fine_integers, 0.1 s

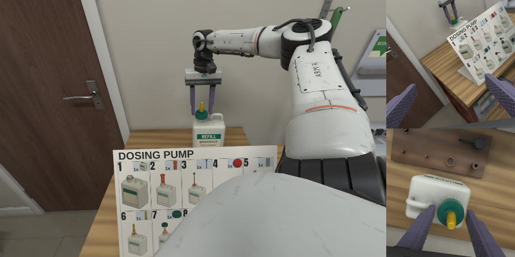R 415 -617 211, 0 0 -100, 79 62 0, 59. L 426 120 347, 12 -87 -48, -98 -3 -21, 128. Head -58 35. Camera 117 -74 560, 43 -69 -58, -85 -53 0
41473,-61671,21145,-13732,-28245,-60,5858,42568,12026,34748,15438,-16988,11312,12800,-10116,6152

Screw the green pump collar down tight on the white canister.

41473,-61670,21153,-13663,-28276,-61,3858,42566,12012,34744,15458,-16977,11322,12800,-10109,6152
